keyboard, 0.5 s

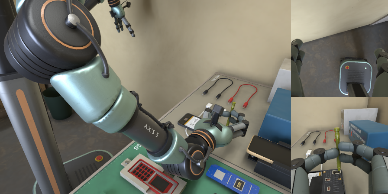R 244 319 442, 71 2 71, 71 -2 -71, 0, tips 0 -10 130, 12 6 131, -12 6 131. L -106 238 1104, 31 93 21, 55 0 -84, 126, tips 0 75 145, 12 -74 147, -12 -74 147. Base. Camera 398, 0 51 86, 100 0 0

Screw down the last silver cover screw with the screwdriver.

R> a1 f1 s2 e9
